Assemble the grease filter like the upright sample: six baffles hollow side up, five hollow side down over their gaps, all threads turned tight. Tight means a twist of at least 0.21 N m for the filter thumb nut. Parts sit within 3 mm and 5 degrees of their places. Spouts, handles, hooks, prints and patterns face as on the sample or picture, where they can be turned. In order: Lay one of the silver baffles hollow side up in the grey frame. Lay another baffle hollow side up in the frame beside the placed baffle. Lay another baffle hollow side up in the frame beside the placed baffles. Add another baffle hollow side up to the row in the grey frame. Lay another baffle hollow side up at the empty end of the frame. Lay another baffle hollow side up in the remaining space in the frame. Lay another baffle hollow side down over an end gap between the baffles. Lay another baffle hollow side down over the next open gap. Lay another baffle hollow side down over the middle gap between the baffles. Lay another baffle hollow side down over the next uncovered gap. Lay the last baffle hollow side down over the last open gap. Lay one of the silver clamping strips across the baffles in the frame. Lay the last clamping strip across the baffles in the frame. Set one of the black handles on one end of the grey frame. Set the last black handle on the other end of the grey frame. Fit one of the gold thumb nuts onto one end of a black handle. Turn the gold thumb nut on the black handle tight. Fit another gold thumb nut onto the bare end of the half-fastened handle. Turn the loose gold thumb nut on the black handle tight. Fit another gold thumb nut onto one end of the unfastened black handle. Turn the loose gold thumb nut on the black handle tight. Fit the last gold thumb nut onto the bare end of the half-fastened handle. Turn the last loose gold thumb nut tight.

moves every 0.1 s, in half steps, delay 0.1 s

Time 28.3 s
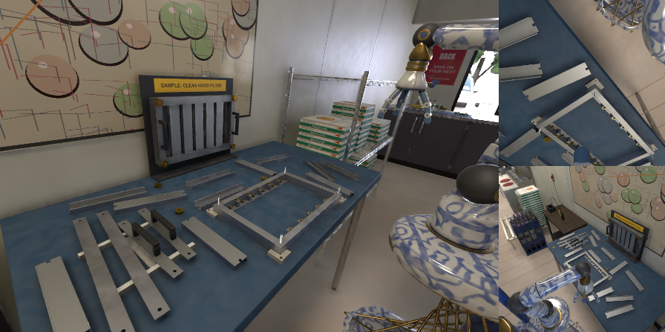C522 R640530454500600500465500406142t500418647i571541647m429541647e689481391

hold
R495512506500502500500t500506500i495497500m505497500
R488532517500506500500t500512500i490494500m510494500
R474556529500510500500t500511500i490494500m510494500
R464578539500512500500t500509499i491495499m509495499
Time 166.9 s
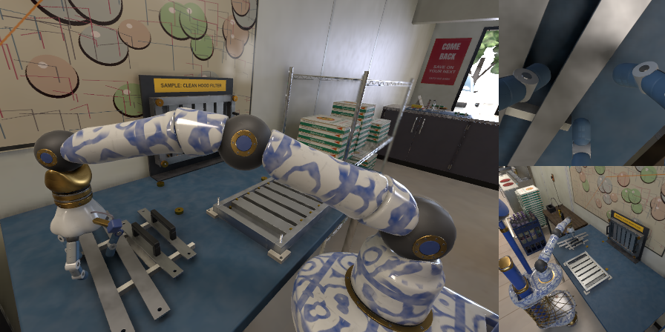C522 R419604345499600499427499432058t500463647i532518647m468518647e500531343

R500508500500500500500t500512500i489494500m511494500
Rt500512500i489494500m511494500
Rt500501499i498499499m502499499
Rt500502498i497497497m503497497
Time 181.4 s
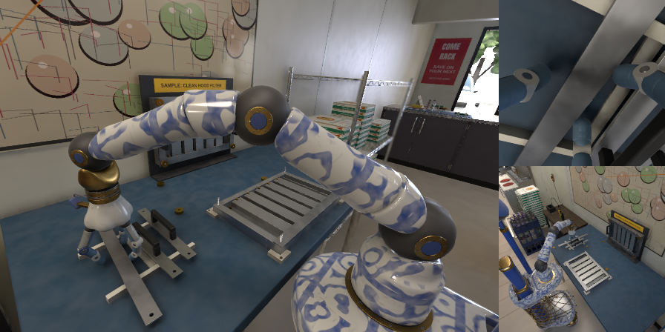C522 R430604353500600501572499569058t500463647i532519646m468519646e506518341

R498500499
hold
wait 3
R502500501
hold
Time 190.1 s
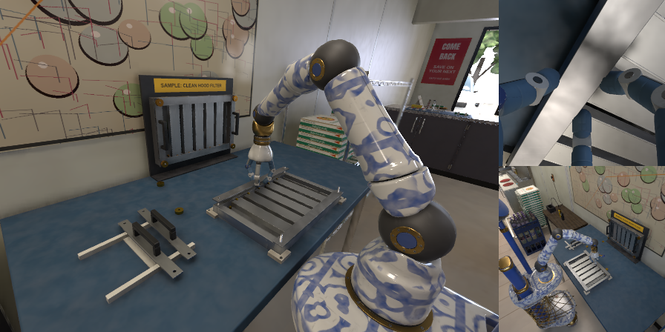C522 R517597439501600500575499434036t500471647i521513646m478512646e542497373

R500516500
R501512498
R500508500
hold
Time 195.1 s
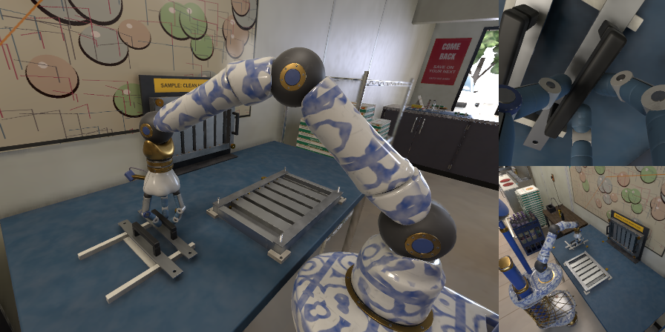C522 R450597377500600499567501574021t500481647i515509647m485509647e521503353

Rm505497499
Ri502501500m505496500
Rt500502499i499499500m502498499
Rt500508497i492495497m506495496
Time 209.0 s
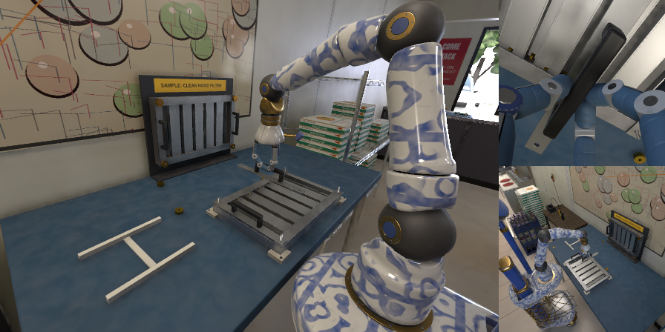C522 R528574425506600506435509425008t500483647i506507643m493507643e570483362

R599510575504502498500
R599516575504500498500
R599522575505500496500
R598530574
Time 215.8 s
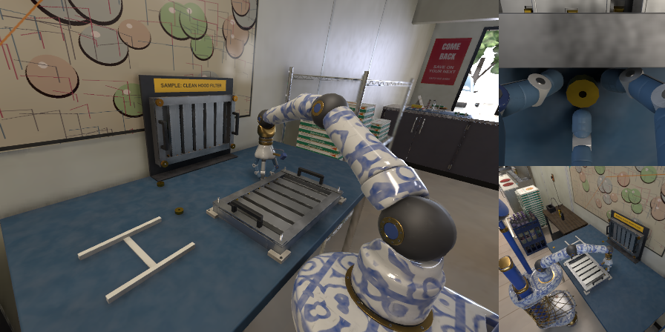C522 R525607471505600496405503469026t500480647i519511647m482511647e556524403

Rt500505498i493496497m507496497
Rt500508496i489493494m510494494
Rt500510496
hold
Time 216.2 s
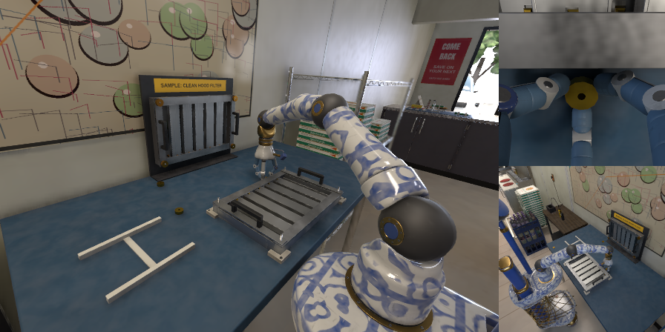C522 R525607471505600496405503469022t500481646i517510646m484510646e556523403

R501498498
R501486498m509494496
R500474500
R500472500
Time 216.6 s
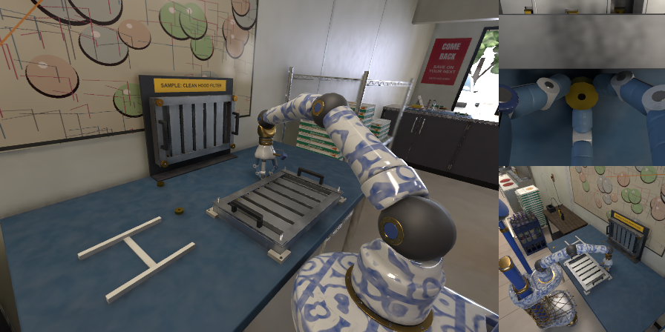C522 R526605471505600496405503469022t500481646i517510646m484510646e556522402

R500476500
R500484500
hold
hold
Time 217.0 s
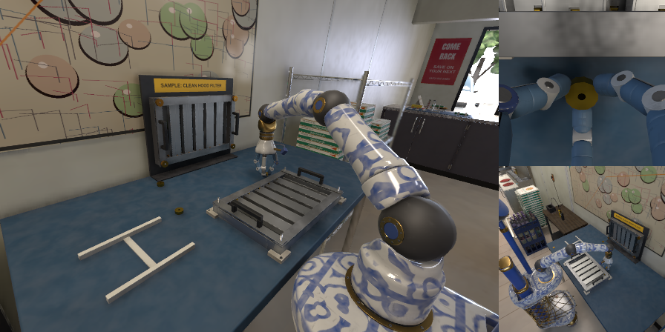C522 R525601471505600496405503469022t500481646i517510646m484510646e556521402

hold
R500472496
R501444487500496500500
R503428457499488502500
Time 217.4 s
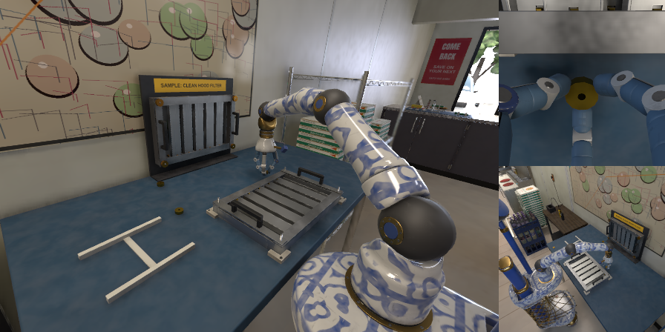C522 R525595470505600496405503468022t500481646i517510646m484510646e557518400

R503430427499478502500i491493495
R504452399500472500500
R505478381500466500500
R505494374500464500500e535422420
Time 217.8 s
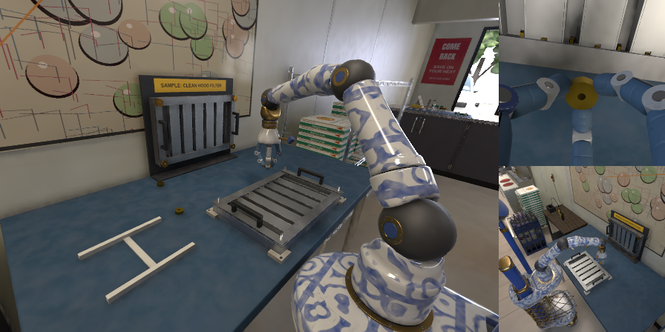C522 R526585450505600498413503450022t500481646i517509646m484510646e563499385

R506498372497464501500e532434421
R506498372497464501500
R504498371497464501500
R505498374497464501500i491493495m508493496
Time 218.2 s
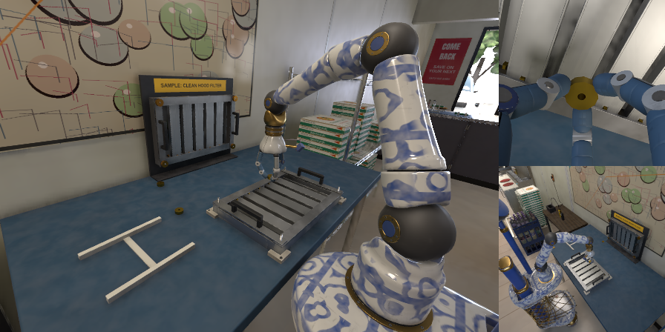C522 R527585423505600499429503429022t500481646i517509646m484510646e568485367

R507500375498464499500
R505500374498464499500
R504498371497464501500
R506498372497464501500
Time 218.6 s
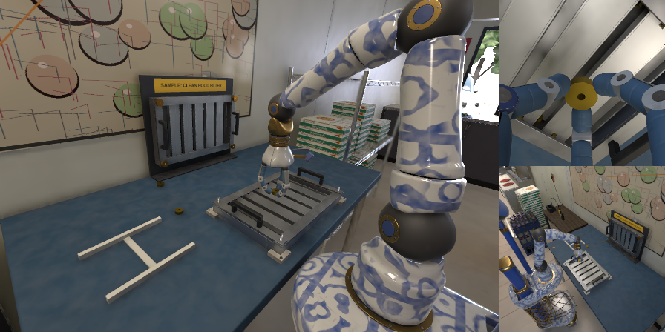C522 R528585396505600501450503413022t500481646i517509646m484509646e571478346

R505500374497464501500
R504500376497464501500
R505502385497468501500
R504516418497478501500
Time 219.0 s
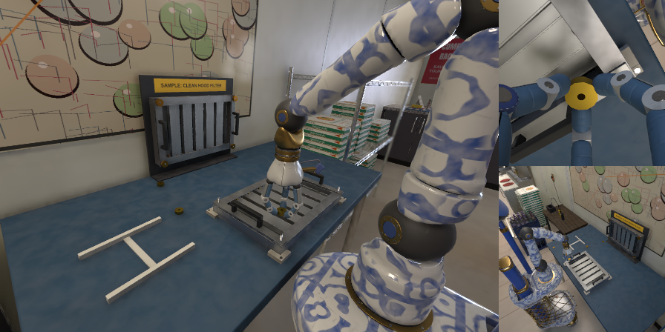C522 R529586368504600502476503403022t500481646i517509646m484509646e574477323

R502528452497486501500
R500520481
hold
R500500500
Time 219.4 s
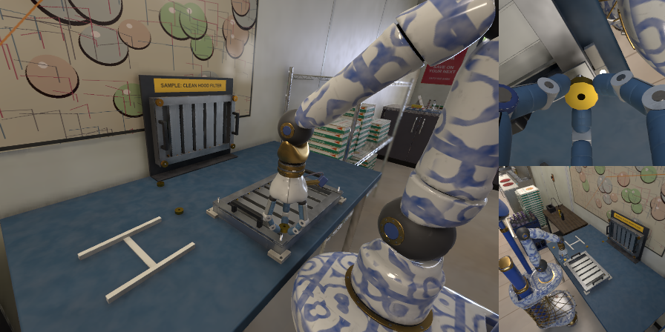C522 R529589364504600502479502402022t500481646i517509646m484509646e575477321

R499500502i492492495
hold
R497504501
R496508502
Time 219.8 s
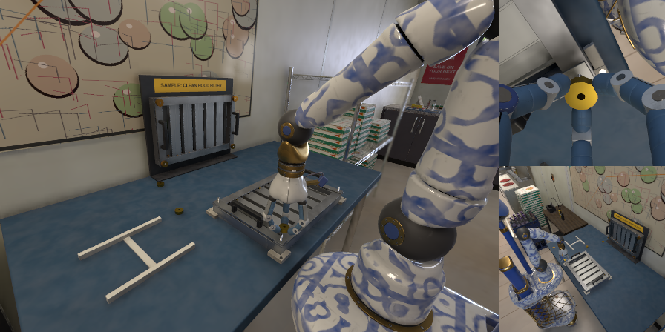C522 R529590364504600501479502402022t500481646i517509646m484509646e575477322

R494510501
R496510500
R497510501
R499508502
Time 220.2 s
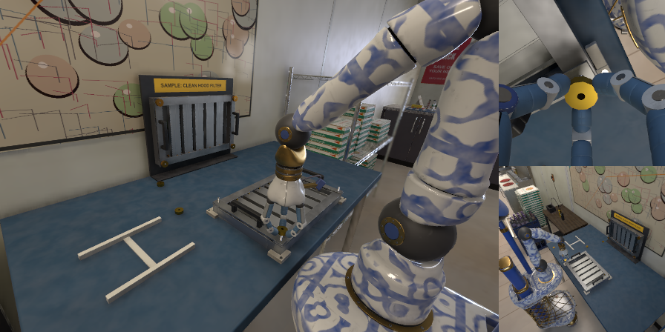C522 R528592364504600501479502402022t500481646i517509646m484509646e573477326

R502508501
R500510500
R500510500
R500508500
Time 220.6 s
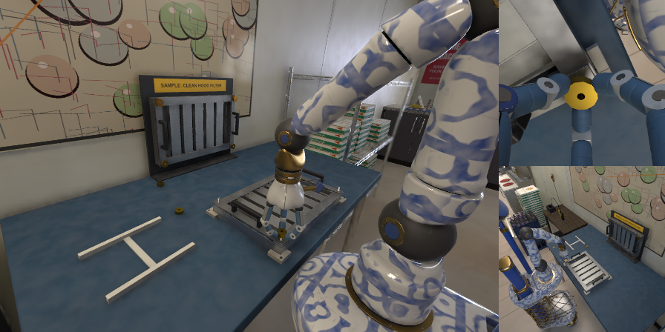C522 R528594364504600501479502402022t500481646i517509646m484509646e573477328

R500508500
R500508500
hold
hold
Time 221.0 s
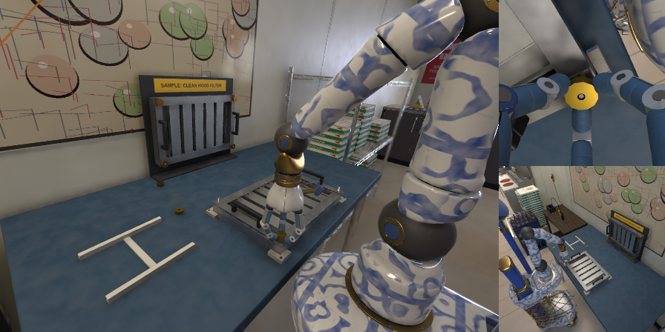C522 R528596364504600501479502402022t500481646i517509646m484509646e572477329

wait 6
R500500500500524500500
R500500500500552500500
R499500502500582500500i492494496m507492495
R499500502500604500500
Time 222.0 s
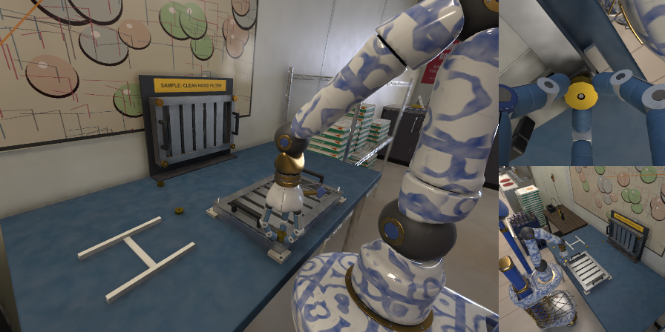C522 R528596364504600501455502411022t500481646i517508646m484509646e572477330

R500500500500614500500
R500500500500618500500
R500500500500616500500
R497500501500616500500
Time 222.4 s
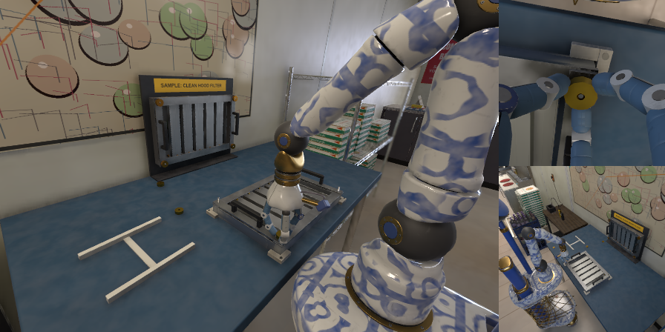C522 R528596365503600498403502474022t500480646i517508646m484509646e572477330

R497500501500618500500
R500500500502618501500
R500500500502618501500e497500482
R498500499500618500500
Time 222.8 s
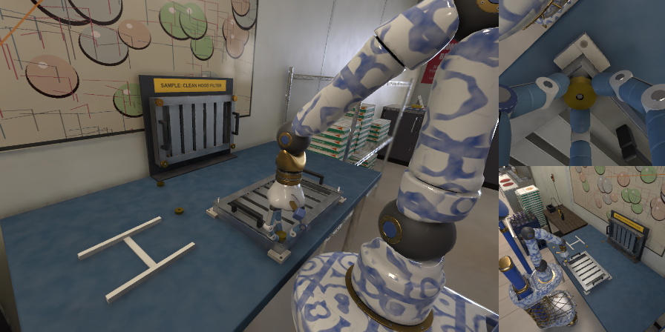C522 R528596365500600497418502557022t500480646i516508646m483508646e572477329

R498500499500618500500
R498500499500618500500
R498500499501618498500i494493497m509494496e493502481
R498500499501618498500
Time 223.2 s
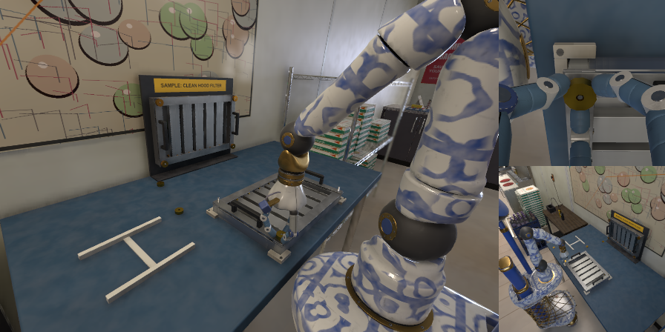C522 R528596365498600498491502600022t500481646i516509646m482508646e571477325

R498500499500618500500
R497500501500618500500t500510495e484504476
R497498501498616499500
R496498500498618499500t500509496
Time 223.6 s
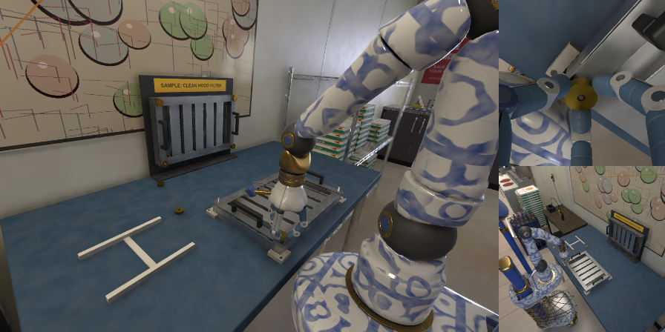C522 R528596365499600500570501571022t500481646i516509646m483510646e568478320

R497500501500618500500e467512458
R497500501500618500500
R496498500498618499500
R497498501498614499500t500507497i494494497m506493496
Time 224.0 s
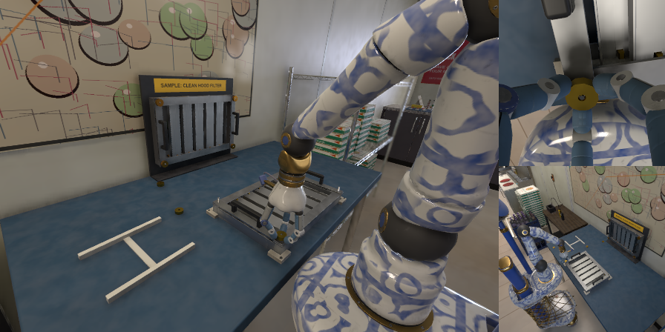C522 R528596365499600501600501492022t500482646i517510647m484510646e560481310

R496500502498594499500t500502499i498498499m502497499
R496500502500564500500t500499500i500501500m499500500
R497500501500512500500t500498500m498500500
R500500500500464500500t500497500i501501500m498500500
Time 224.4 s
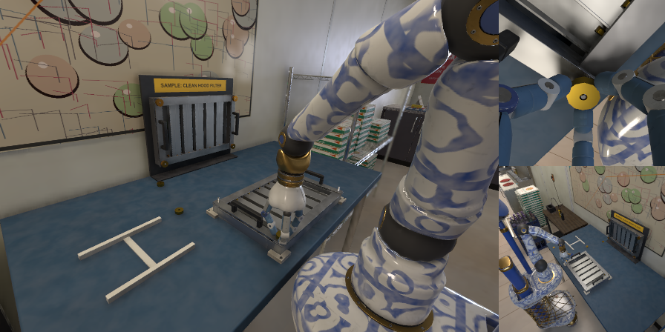C522 R528596365500600501579500439025t500481646i519510647m482512647e553484304

R499500502499424502500t500497500m498501500
R499500502499398502500t500497500i502500499m497502500
R500500500502388501500i502500499m498501500
R500500500502386501500i502501500
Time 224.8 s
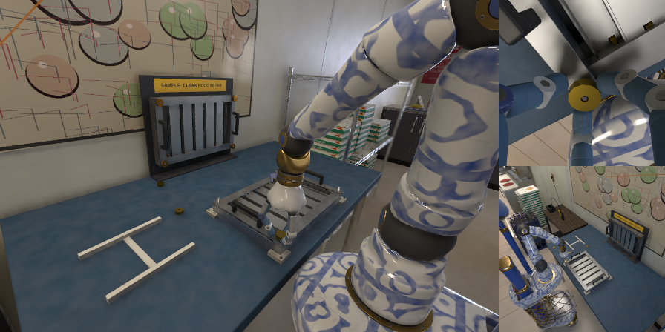C522 R528596365500600500600500494030t500478646i520511647m480512647e562479314

R500500500500386500500t500499501m499500500
R502500501500386500500t500498501
R500500500502386501500
R500500500502386501500
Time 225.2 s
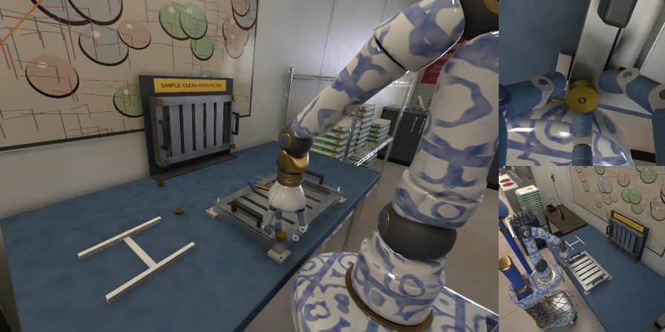C522 R528596365500600499571501571033t500476647i521512647m479512647e569477323

R500500500500386500500
R500500500500386500500
R500500500500386500500
R500500500500384500500
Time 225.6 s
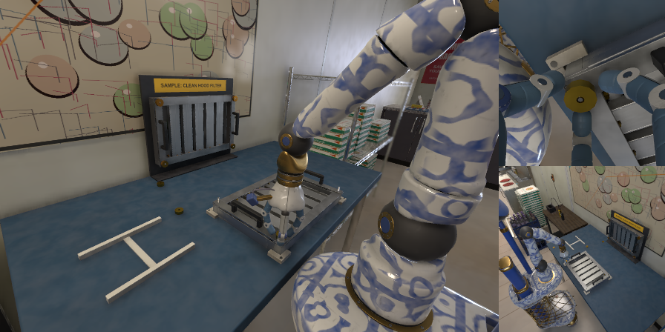C522 R528596365500600499493501600033t500475647i521512647m479512647e571477327

R500500500500386500500
R502498501502388501500
R501498498502388501500
R501500498500386500500
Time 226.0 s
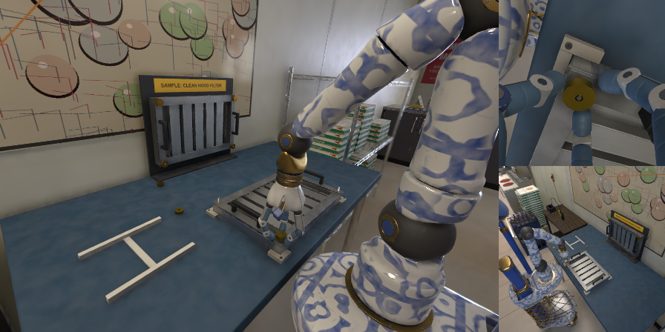C522 R528596365500600500421500561033t500475647i521512647m479512647e572477327

R500500500500386500500
R499500502500386500500
R500500500500386500500
R500500500500386500500t500503500i497498500m502498500
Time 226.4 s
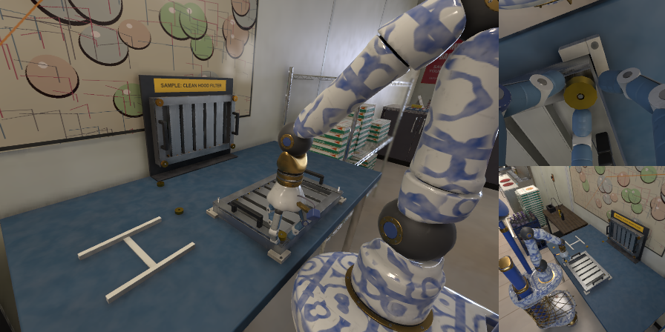C522 R528596365500600500402500482033t500475647i521512647m479512647e573477329

R501500498500384500500t500509500i495497500m507496500
R501500498500388500500t500510500m509495500
R500500500502410501500t500500499i495497500m505497500
R500500500502434501500t500503499i498499499m502499499
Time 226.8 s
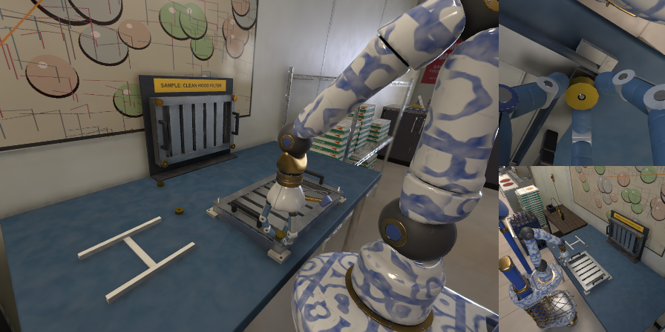C522 R528596365500600500446500416023t500481648i518511647m483509648e573476329

R500500500500464500500t500506497i493495496m506497496
Rt500510496i490493494m510496494
Rt500508497i493493496m508496496
Ri493492496
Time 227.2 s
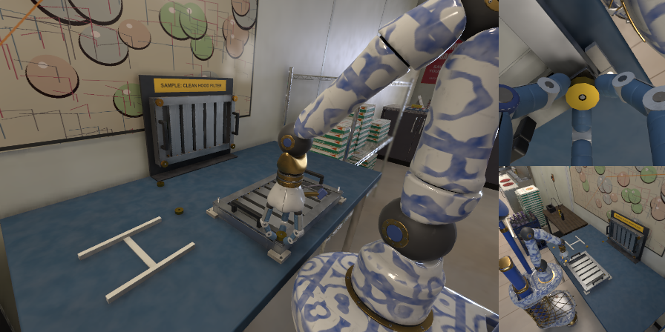C522 R528596365500600500467500406022t500481647i516511647m485509646e573476330

R500498500500504500500
R500498500500524500500
R500498500500548500500
R500498500500578500500
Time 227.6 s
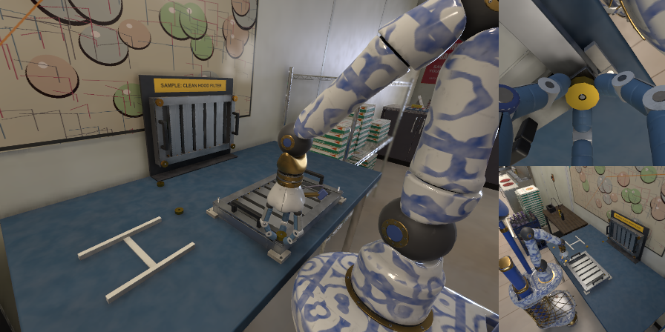C522 R528596365500600500455500411022t500481647i517510647m485510646e573476329

R500498500500602500500
R500498500500612500500e495500492
R500498500500614500500t500509496i490493495m507494496
R500498500498614499500t500510496i489492495m508493496
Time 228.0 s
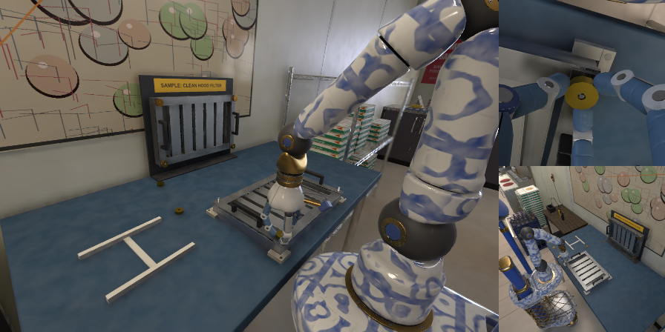C522 R528596365500600500407501464022t500481647i517509647m485510646e572476328

R498498499498616499500t500511495i489492494m509493495
R498498499500614500500m509493495
R498498499500614500500
R498498499500616500500e494502487
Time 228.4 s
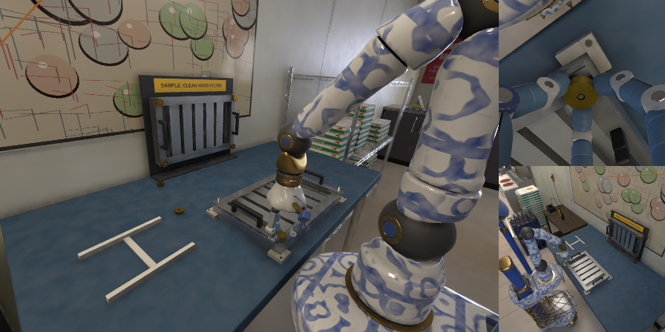C522 R528596365501600500411501546021t500480647i516509646m485509646e572477329

R498498499500616500500
R497498498500614500500
R497498498499614502500
R497498501500614500500
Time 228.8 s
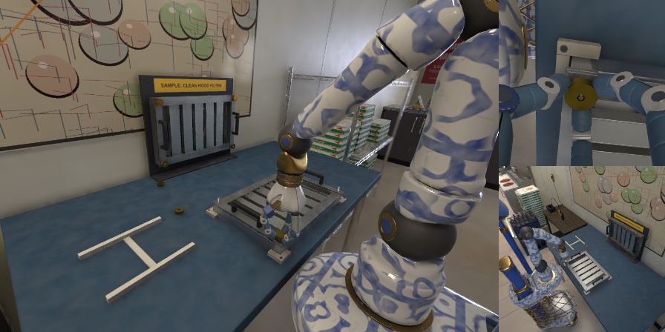C522 R528596365501600499476501597021t500481647i516510646m484509646e571477327

R496496500500616500500
R496496500502614501500e489502477
R497498501502614501500
R497496501500614500500t500510496i491490495m510492495e480504471
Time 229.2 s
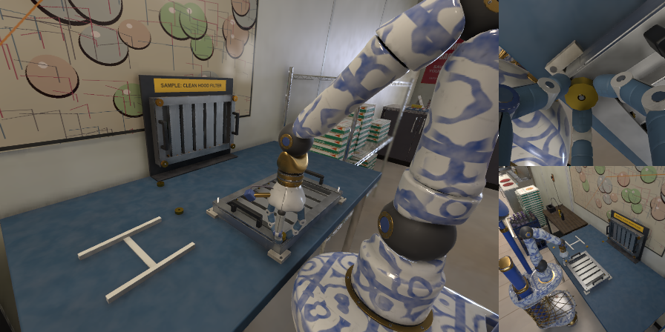C522 R528596365500600500557500582021t500481647i516510646m484510646e569477323

R497496501500614500500
R497496501500616500500
R497496501500616500500
R496496502500614500500e456520445
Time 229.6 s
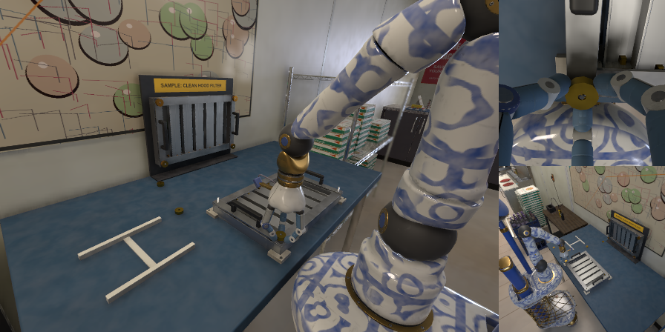C522 R528596364500600500599500511022t500481647i517509647m485510647e563479316

R496496502500610500500t500508497i492493496m506494496
R498496503500592500500t500503499i497498499m502498499
R498496503500560500500t500499500i501500500m499500500
R498496503502512501500t500499500i501500500m499500500
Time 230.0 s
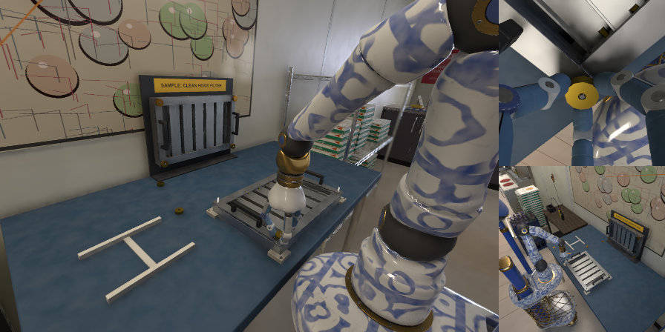C522 R528596365500600500580500440024t500481647i518510647m484511647e554484306

R499498502502464501500t500498500i502501500m499500500
R502500501500424500500t500497500i502501499m499500499
R502500501500398500500t500495500i504502499m496502499
R500500500500388500500
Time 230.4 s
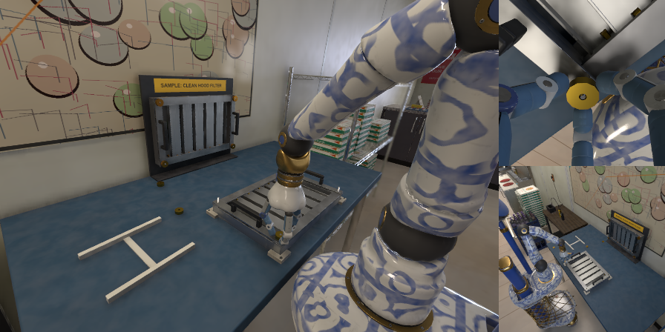C522 R528596365500600500596500473028t500478647i520511647m482511647e561480313

R500500500500386500500i502501500m497501500
R499500502500386500500
R500500500502386501500
R501500498502386501500
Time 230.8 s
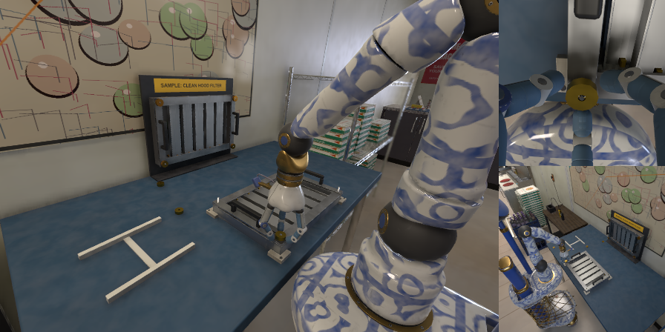C522 R527596365500600500584500554034t500475647i522513647m479513647e568477322

R501500498500384500500
R499500502500386500500
R499500502500386500500
R500500500500388500500
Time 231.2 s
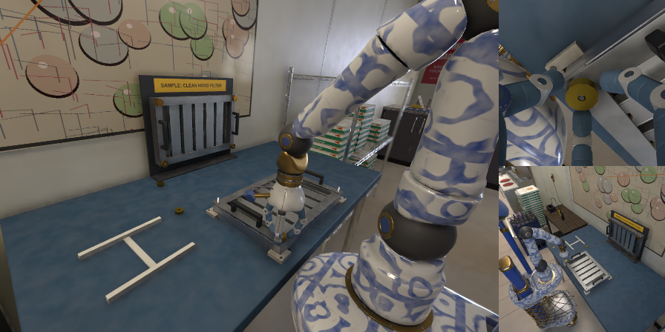C522 R527596365500600500514500599034t500475647i522513647m479513647e571477326

R503500499500388500500
R502500501500386500500
R500498500500386500500
R500498500500386500500
